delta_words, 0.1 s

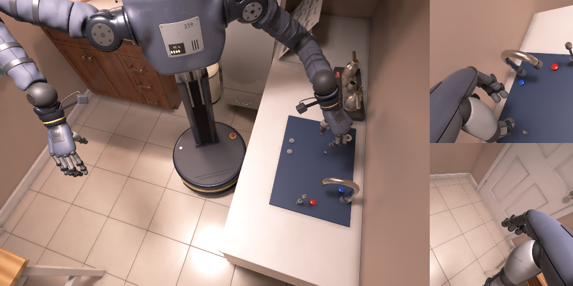R -495 688 351, 0 100 0, 21 0 -98, 96, tips 15 -12 123, 21 106 124, 4 106 125, -13 107 122, -28 104 102. L 340 781 434, 5 100 4, -55 -1 84, 33, tips 15 -23 124, 23 -71 125, 6 -71 125, -10 -40 66, -21 -39 59. Base. Camera 1011, -7 87 48, 100 8 0

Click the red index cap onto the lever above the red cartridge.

R right 0t500500500 L left 13 up 11 near 53 tipaway 1 cw 2 tipright 1 open 1t500500500i500500500m500501500r500500499l500500500 B500500500
